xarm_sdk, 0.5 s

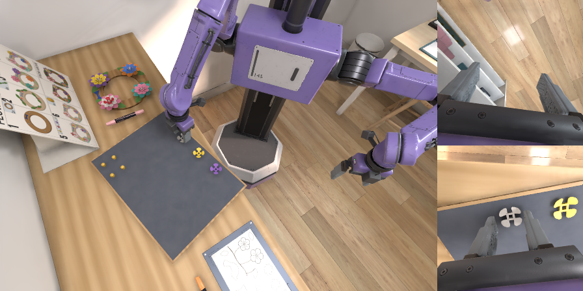R 406 -268 41, 0 0 -100, 45 89 0, 44. L 402 328 89, 0 1 -100, -11 99 1, 94. Base. Camera 782 -47 739, -47 -10 -88, -30 95 6
right.set_servo_cartesian([406.1, -268.0, 40.6, -179.8, 0.1, 153.4])
right.set_gripper_position(398)
left.set_servo_cartesian([402.3, 327.7, 89.1, 179.7, -0.2, -173.9])
left.set_gripper_position(850)
base.move(0.0, 0.0, 0.0)

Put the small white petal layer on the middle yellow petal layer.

right.set_servo_cartesian([406.8, -266.4, 27.0, -180.0, 0.1, 153.6])
right.set_gripper_position(362)
left.set_servo_cartesian([402.2, 327.8, 89.2, 179.7, -0.2, -173.8])
